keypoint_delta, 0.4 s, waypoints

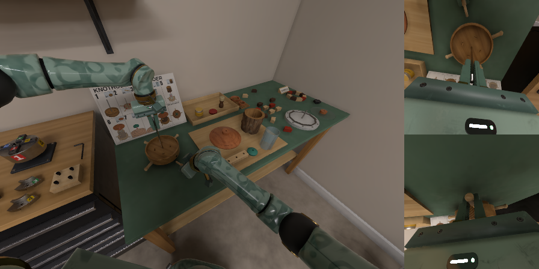R -83 526 335, -52 77 37, -57 0 -82, 12. L -194 366 428, 0 100 0, -90 0 -44, 8. Base. Camera 554, 0 70 72, 100 0 0

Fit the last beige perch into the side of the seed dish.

R513500518484500480501500497 L499502499507499505494499498 B500500500
